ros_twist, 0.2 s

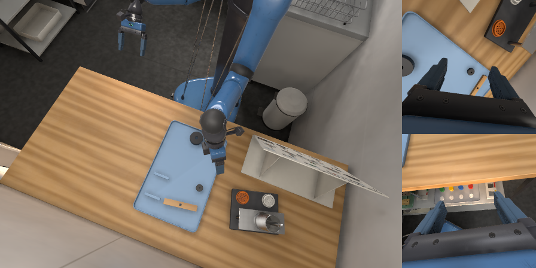R 403 -199 963, 58 40 -71, 56 -83 -1, 94. L 449 447 1003, 8 36 -93, 48 80 36, 82. Base. Camera 629 494 1761, -25 -21 -95, -76 65 6

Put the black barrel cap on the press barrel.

right_twist: {linear: {x: 0.000, y: 0.000, z: 0.000}, angular: {x: 0.00, y: 0.00, z: 0.00}}
right_gripper: {position: 0.094}
left_twist: {linear: {x: -0.035, y: -0.220, z: -0.105}, angular: {x: -0.56, y: -0.27, z: 1.23}}
left_gripper: {position: 0.082}
cmd_vel: {linear: {x: 0.000, y: 0.000}, angular: {z: 0.00}}
